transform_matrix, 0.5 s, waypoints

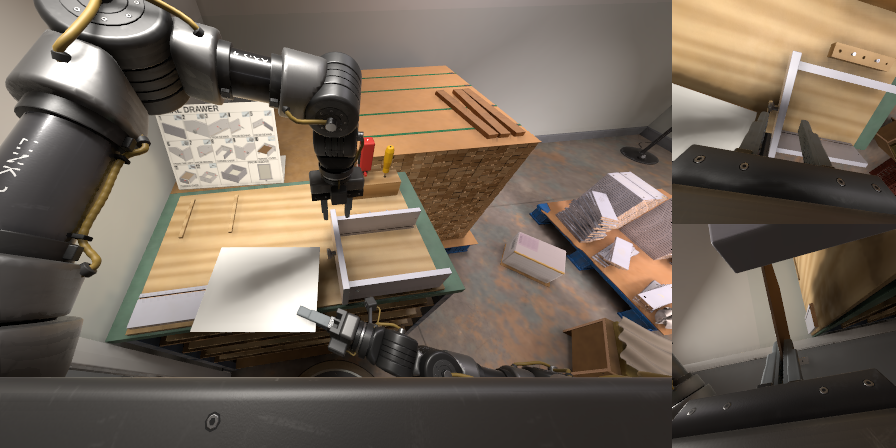R 275 72 1000, 38 93 -1, -1 -1 -100, 3. L 487 -1 1093, 0 0 -100, 14 -99 0, 42. Base. Head 0 52. Camera 125 0 1514, 61 0 -79, 0 -100 0
right matrix: 0.927 -0.005 0.375 0.275 -0.375 -0.007 0.927 0.072 -0.002 -1.000 -0.008 1.000; gripper: 0.003
left matrix: 0.990 0.139 -0.001 0.487 0.139 -0.990 -0.003 -0.001 -0.002 0.003 -1.000 1.093; gripper: 0.042
base: 0.000 0.000 0.000
head: 0.000 0.909

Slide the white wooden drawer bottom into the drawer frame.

right matrix: 0.901 0.007 0.434 0.265 -0.434 0.009 0.901 -0.022 0.002 -1.000 0.011 1.044; gripper: 0.000
